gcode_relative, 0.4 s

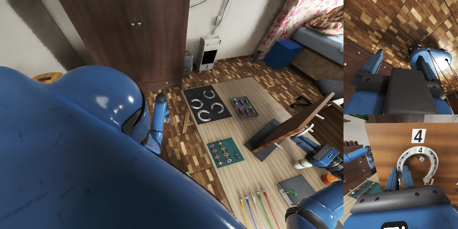R 660 -209 1006, 17 99 0, 97 -17 18, 16. L 380 458 742, 0 0 -100, 0 -100 0, 94. Base. Camera 80 52 1520, 39 41 -83, 72 -69 0

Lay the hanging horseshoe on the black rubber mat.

T1 G91 G1 X-7.7 Y-39.3 Z5.5 A0.0 B0.0 C0.0 S0.4
